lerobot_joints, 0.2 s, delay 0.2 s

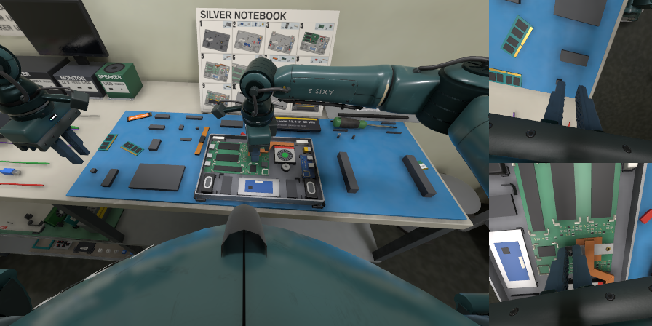R joints 87 19 -94 92 -93 85 -21, 451 -28 39, 0 0 -100, 100 8 0, 8. L joints 108 76 -108 111 -86 88 -60, 398 374 101, 0 0 -100, -100 7 0, 16. Torso joints 367. Base. Head 0 52. Camera 105 0 439, 62 0 -78, 0 -100 0
{"right_j1.pos": 87.1, "right_j2.pos": 18.7, "right_j3.pos": -94.4, "right_j4.pos": 92.3, "right_j5.pos": -92.7, "right_j6.pos": 84.7, "right_j7.pos": -20.7, "right_grip.pos": 7, "left_j1.pos": 108.3, "left_j2.pos": 76.4, "left_j3.pos": -107.8, "left_j4.pos": 111.3, "left_j5.pos": -86.0, "left_j6.pos": 88.5, "left_j7.pos": -59.5, "left_grip.pos": 14, "t1.pos": 367.2, "forward.pos": 0.0, "left.pos": 0.0, "turn_left.pos": 0.0, "pan.pos": -0.1, "tilt.pos": 51.5}

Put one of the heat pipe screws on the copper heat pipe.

{"right_j1.pos": 85.9, "right_j2.pos": 18.8, "right_j3.pos": -93.1, "right_j4.pos": 92.2, "right_j5.pos": -93.7, "right_j6.pos": 85.6, "right_j7.pos": 34.5, "right_grip.pos": 0, "left_j1.pos": 108.2, "left_j2.pos": 76.4, "left_j3.pos": -107.8, "left_j4.pos": 111.3, "left_j5.pos": -86.0, "left_j6.pos": 88.4, "left_j7.pos": -59.6, "left_grip.pos": 14, "t1.pos": 367.2, "forward.pos": 0.0, "left.pos": 0.0, "turn_left.pos": 0.0, "pan.pos": -0.1, "tilt.pos": 51.5}
